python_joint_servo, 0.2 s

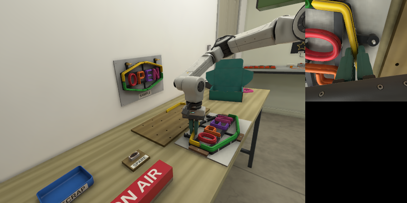R joints 36 85 -118 111 -106 67 -26, 672 108 23, 0 0 -100, 96 28 0, 11. Torso joints 511. Base. Camera 391 653 396, 66 -67 -33, -73 -67 -9
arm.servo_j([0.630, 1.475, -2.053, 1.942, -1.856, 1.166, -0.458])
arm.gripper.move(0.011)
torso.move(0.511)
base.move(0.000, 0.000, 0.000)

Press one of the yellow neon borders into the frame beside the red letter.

arm.servo_j([0.631, 1.478, -2.050, 1.942, -1.851, 1.168, -0.460])
arm.gripper.move(0.000)
